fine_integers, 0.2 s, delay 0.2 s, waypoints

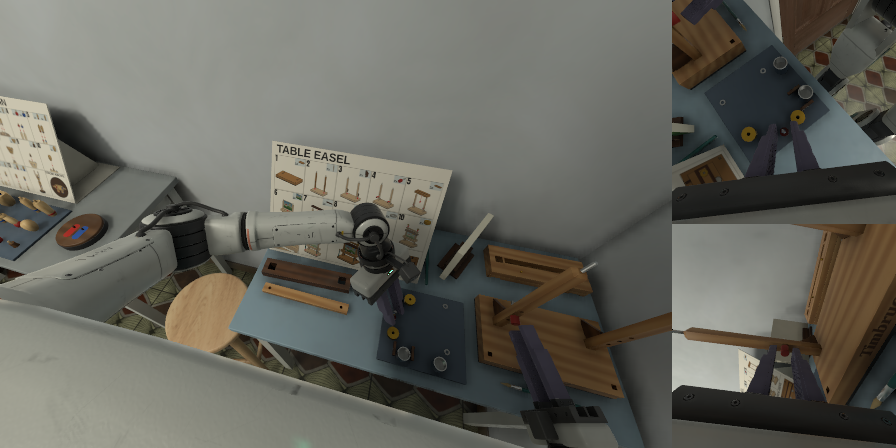R 359 -306 822, 97 24 -3, -3 0 -100, 26. L 359 -63 765, -22 -36 -91, -86 51 1, 23. Base. Head 14 53. Camera 142 18 1353, 59 15 -80, 25 -97 0
35918,-30584,82214,-13334,10480,-10144,2572,35932,-6336,76531,13590,-23844,2944,2284,0,0,0,2484,9194

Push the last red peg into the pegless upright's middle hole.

35944,-30569,82224,-13357,10428,-10105,2572,35967,-6343,76715,13723,-23738,2930,0,-11,0,-3,2446,9188
